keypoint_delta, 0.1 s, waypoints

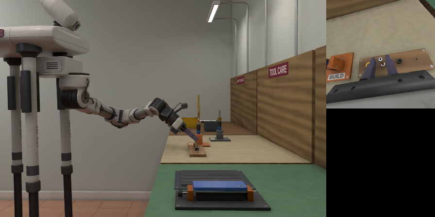R 144 192 1525, 76 65 0, 0 0 -100, 28. Camera 255, 0 4 100, 100 1 0

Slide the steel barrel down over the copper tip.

R505511499498501502500501502
